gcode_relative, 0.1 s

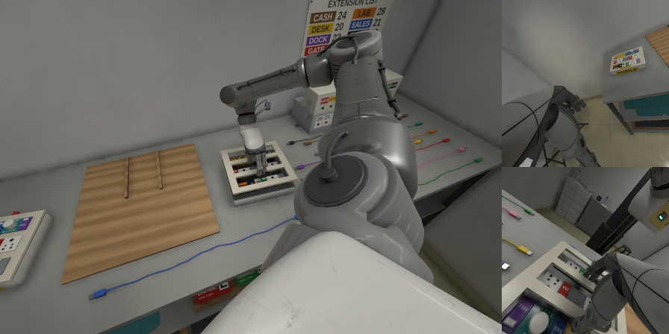R 422 -517 91, 0 0 -100, -81 59 0, 78, tips 11 5 134, 26 99 135, 7 99 135, -11 46 60. L 406 561 310, 0 0 -100, -100 0 0, 104, tips 9 10 133, 25 -112 135, 6 -113 135, -11 -113 131. Base. Head -52 46. Camera 102 -64 642, 42 -55 -72, -79 -61 0

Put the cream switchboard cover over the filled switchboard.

T1 G91 G1 X0.0 Y0.2 Z-3.3 A0.0 B0.0 C0.0 S62.9
